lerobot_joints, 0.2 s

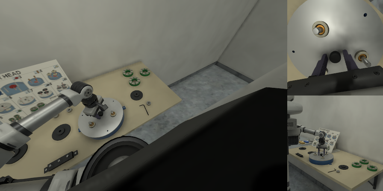R joints -76 99 96 130 87 80 75, 603 71 67, 1 0 -100, -78 63 -1, 44. Torso joints 619. Base. Camera 236 -35 603, 54 -29 -79, -47 -88 0
{"j1.pos": -75.5, "j2.pos": 98.7, "j3.pos": 95.7, "j4.pos": 129.8, "j5.pos": 87.1, "j6.pos": 79.8, "j7.pos": 75.4, "grip.pos": 40, "t1.pos": 619.0, "forward.pos": 0.0, "left.pos": 0.0, "turn_left.pos": 0.0}

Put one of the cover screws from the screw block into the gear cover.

{"j1.pos": -76.6, "j2.pos": 100.6, "j3.pos": 92.0, "j4.pos": 130.1, "j5.pos": 83.4, "j6.pos": 81.4, "j7.pos": 75.0, "grip.pos": 40, "t1.pos": 619.0, "forward.pos": 0.1, "left.pos": 0.0, "turn_left.pos": 0.0}
